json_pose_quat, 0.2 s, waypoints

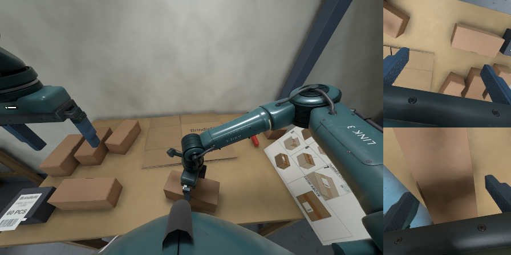R 346 -26 116, 0 0 -100, 94 -35 0, 110. L 325 259 389, 0 0 -100, 0 100 0, 110. Base. Head -4 41. Camera 113 -6 601, 75 -5 -66, -7 -100 0
{"right": {"position": [0.346, -0.026, 0.116], "rotation": [0.000, -0.820, -0.572, 0.000], "gripper": 0.110}, "left": {"position": [0.325, 0.259, 0.389], "rotation": [0.000, 0.000, -1.000, 0.000], "gripper": 0.110}, "base": [0.000, 0.000, 0.000], "head": [-0.070, 0.717]}

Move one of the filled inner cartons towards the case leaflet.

{"right": {"position": [0.346, -0.027, 0.087], "rotation": [0.001, -0.820, -0.572, -0.001]}, "left": {"position": [0.326, 0.259, 0.390]}}
